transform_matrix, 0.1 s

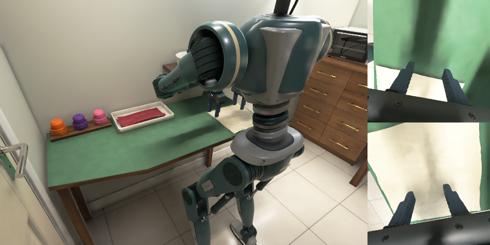R 318 -243 823, -1 1 -100, 100 -5 -1, 52. L 325 -61 826, 1 1 -100, 100 -4 1, 52. Base. Camera -376 586 1374, 70 -46 -55, -54 -84 2
right matrix: 0.054 0.999 -0.007 0.318 0.999 -0.054 0.008 -0.243 0.007 -0.007 -1.000 0.823; gripper: 0.052
left matrix: 0.036 0.999 0.014 0.325 0.999 -0.036 0.010 -0.061 0.011 0.013 -1.000 0.826; gripper: 0.052
base: 0.000 0.000 0.000

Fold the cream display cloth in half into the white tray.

right matrix: 0.054 0.999 -0.007 0.318 0.999 -0.054 0.007 -0.243 0.007 -0.007 -1.000 0.823
left matrix: 0.036 0.999 0.014 0.325 0.999 -0.036 0.010 -0.060 0.010 0.013 -1.000 0.826
base: -0.001 -0.030 0.000
